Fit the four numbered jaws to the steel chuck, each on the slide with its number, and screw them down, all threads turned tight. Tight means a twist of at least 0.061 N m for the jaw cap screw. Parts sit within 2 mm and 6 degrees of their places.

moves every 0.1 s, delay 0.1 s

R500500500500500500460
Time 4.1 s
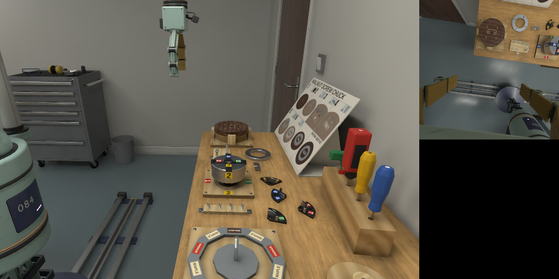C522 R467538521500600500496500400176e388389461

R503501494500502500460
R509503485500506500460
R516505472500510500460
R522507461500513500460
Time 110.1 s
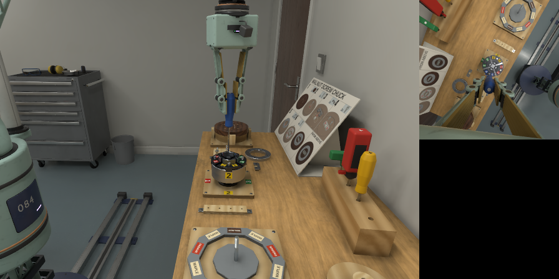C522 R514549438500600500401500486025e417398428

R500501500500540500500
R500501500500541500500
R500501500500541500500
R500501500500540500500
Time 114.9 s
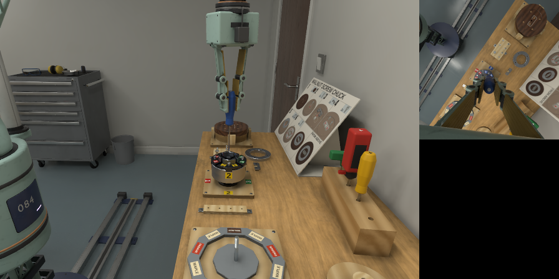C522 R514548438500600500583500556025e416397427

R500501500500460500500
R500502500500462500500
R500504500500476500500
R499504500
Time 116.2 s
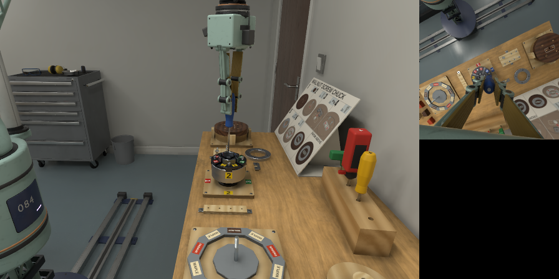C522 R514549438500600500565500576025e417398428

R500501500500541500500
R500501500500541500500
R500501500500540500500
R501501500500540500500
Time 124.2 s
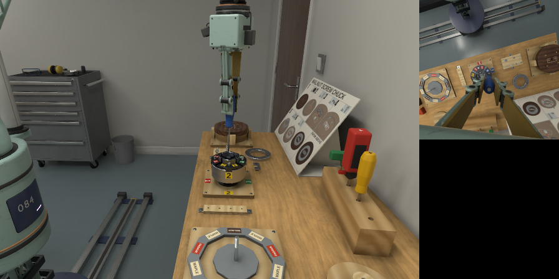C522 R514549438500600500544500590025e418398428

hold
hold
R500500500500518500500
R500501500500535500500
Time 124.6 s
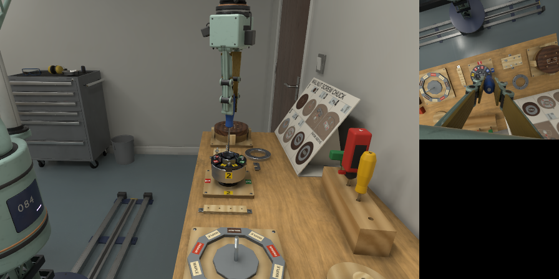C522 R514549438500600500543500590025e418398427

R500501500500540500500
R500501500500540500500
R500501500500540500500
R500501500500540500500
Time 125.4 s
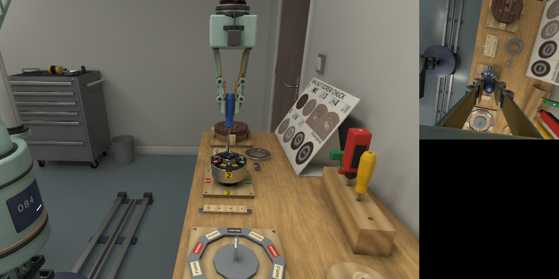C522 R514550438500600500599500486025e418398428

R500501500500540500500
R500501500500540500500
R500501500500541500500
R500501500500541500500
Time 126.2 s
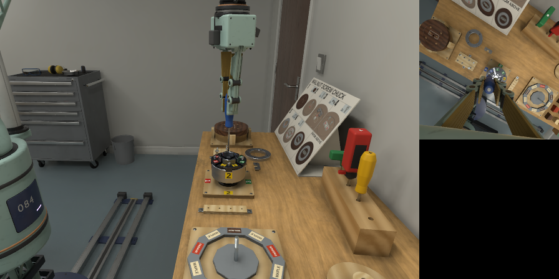C522 R514550438500600500527500404025e418398428

R500501500500540500500
R500501500500540500500
R500501500500540500500
R500501500500540500500
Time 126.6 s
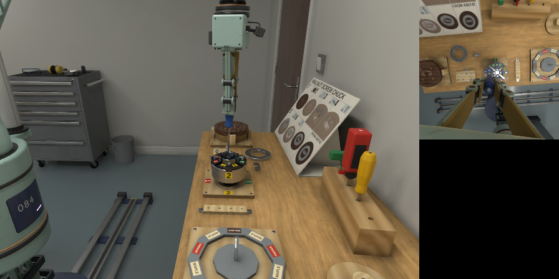C522 R514550438500600500466500406025e418398427

R500501500500541500500
R500501500500541500500
R500501500500540500500
R500501500500540500500
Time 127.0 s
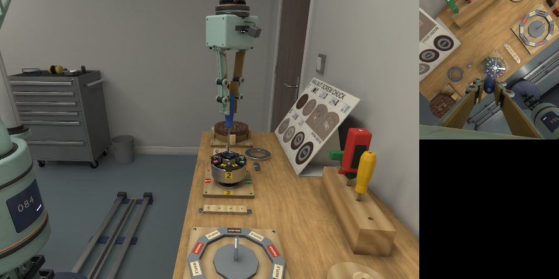C522 R514550438500600500414500450025e417398427

R500501500500540500500
R500501500500540500500
R500501500500541500500
R500501500500541500500
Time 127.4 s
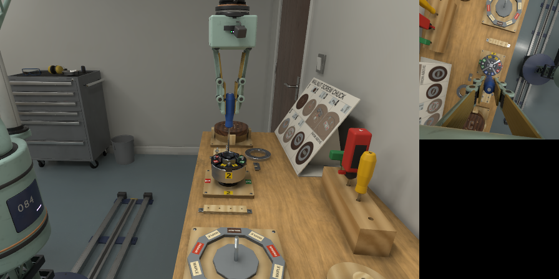C522 R514550438500600500400500508025e417398427

R500501500500540500500
R500501500500540500500
R500501500500541500500
R500501500500540500500
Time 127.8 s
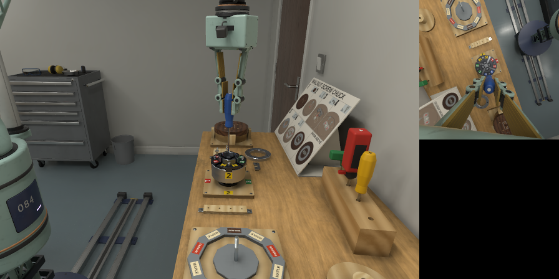C522 R514550438500600500419500559025e417398427

R500501500500535500500
R500501500500528500500
R500501500500521500500
R500501500500514500500
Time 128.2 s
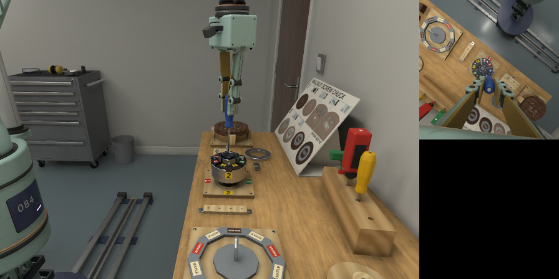C522 R514550438500600500463500593025e417398427

R500501500500507500500
hold
hold
R500497500500482500500
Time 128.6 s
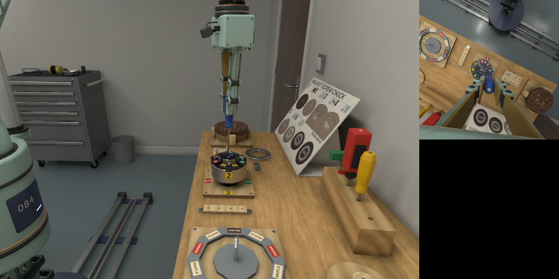C522 R514550438500600500473500596025e417398427

R500494500500465500500
R500494500500460500500
R500498500500460500500
R500500500499460500500
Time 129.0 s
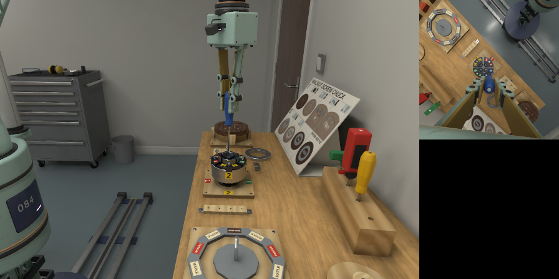C522 R514548438500600500436500577025e416397427

R500500500499460500500
R500499500500460500500
R500500500500460500500
R500500500500460500500
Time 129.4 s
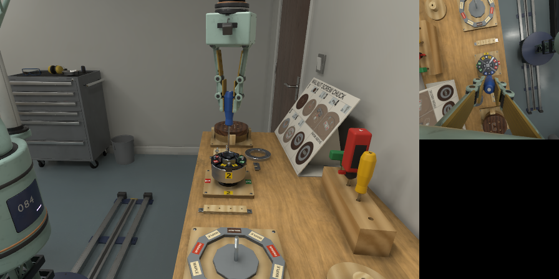C522 R514548438500600500404500527025e416397428

R500500500500460500500
R500499500500459501500
R500499500500460500500
R501500500500460500500
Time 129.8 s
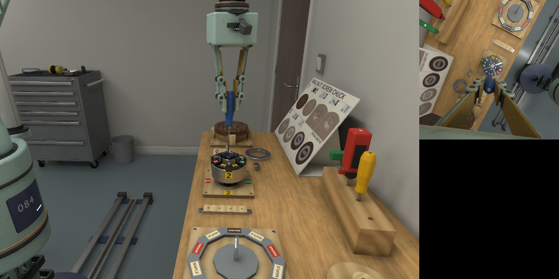C522 R514548438500600500409500459025e416397427

R500500500500459500500
R500500500500459500500
R500500500500460500500
R500500500500460500500
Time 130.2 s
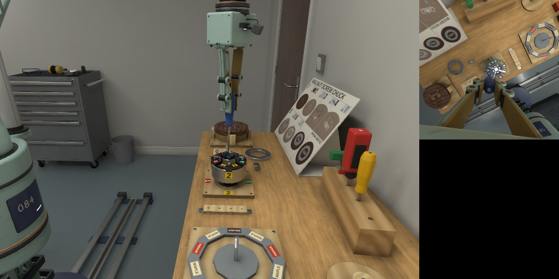C522 R514548438500600500450500414025e417398427

R500500500500460500500
R500500500500460500500
R500500500500460500500
R501500500500460500500
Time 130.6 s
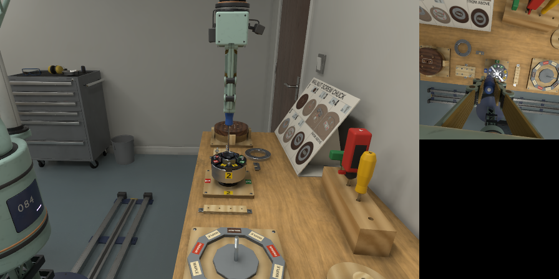C522 R514548438500600500508500400025e417398427

R500499500500460500500
R500500500500459500500
R500500500500459500500
R500500500500460500500
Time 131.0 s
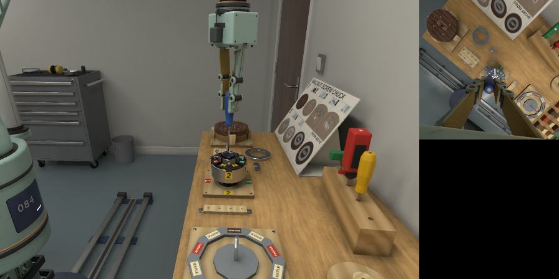C522 R514548438500600500558500419025e417398427

R500500500500460500500
R500500500500460499500
R500500500500460499500
R500499500500459500500
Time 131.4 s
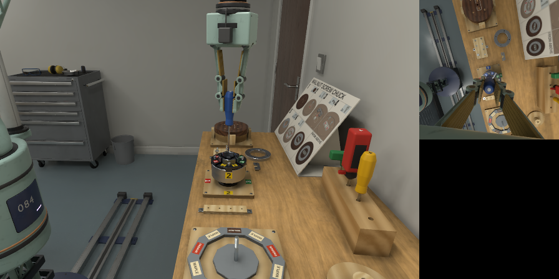C522 R514548438500600500597500475025e417398427

R500499500500459500500
R500500500500460500500
R500500500500460500500
R500500500500460500500
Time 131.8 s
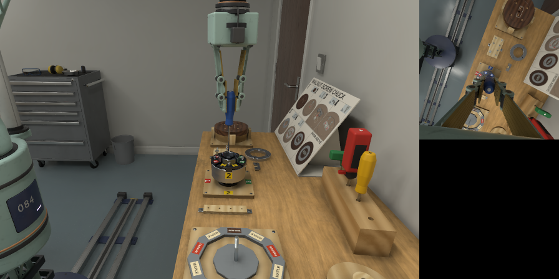C522 R514548438500600500596500528025e417398427

R500500500500460500500
R500500500500459500500
R500502500500462500500
R500504500500477500500
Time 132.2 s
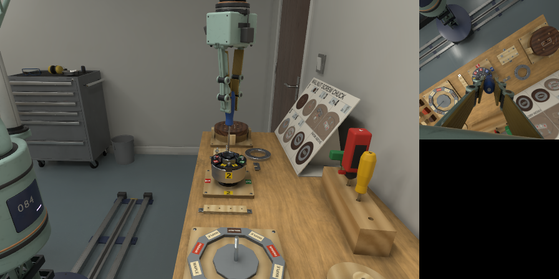C522 R514548438500600500556500583025e417398427

R500504500
R500503500500499500500
hold
hold
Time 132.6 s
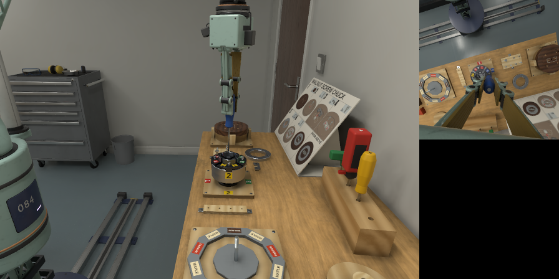C522 R514550438500600500544500590025e418398428

R500500500500517500500
R500501500500534500500
R500501500500540500500
R500501500500540500500
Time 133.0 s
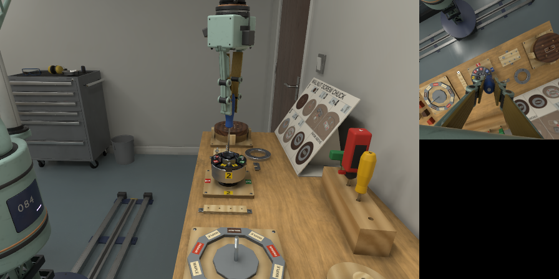C522 R514550438500600500571500571025e417398427

R500501500500540500500
R500501500500541500500
R500501500500541500500
R500501500500540500500
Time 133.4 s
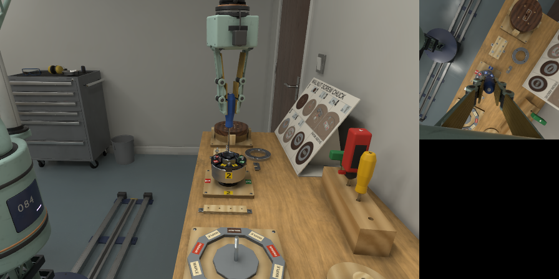C522 R514550438500600500599500517025e417398428

R500501500500540500500
R500501500500541500500
R500501500500541500500
R500501500500540500500
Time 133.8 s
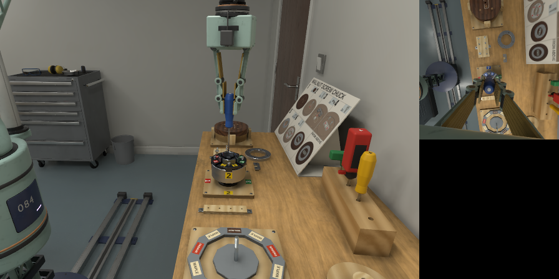C522 R514550438500600500593500464025e417398428

R500501500500540500500
R500501500500540500500
R500501500500541500500
R500501500500541500500
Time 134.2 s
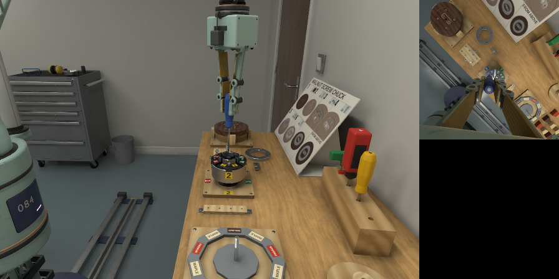C522 R514550438500600500548500413025e417398428

R500501500500540500500
R500501500500540500500
R500501500500541500500
R500501500500541500500
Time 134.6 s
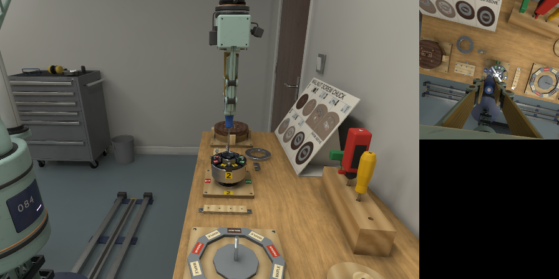C522 R514550438500600500496500400025e417398428

R500501500500540500500
R500501500500540500500
R500501500500541500500
R500501500500540500500
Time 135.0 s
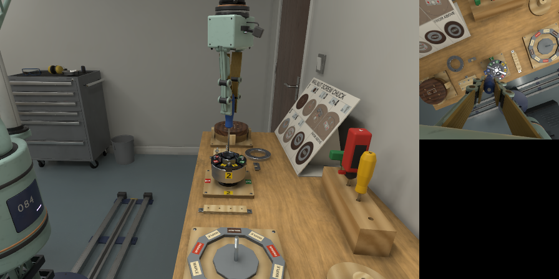C522 R514550438500600500439500421025e417398428

R500501500500540500500
R500501500500541500500
R500501500500541500500
R500501500500540500500
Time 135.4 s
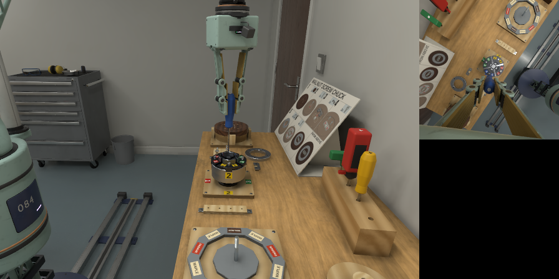C522 R514550438500600500404500471025e417398428

R500501500500540500500
R500501500500540500500
R500501500500541500500
R500501500500541500500
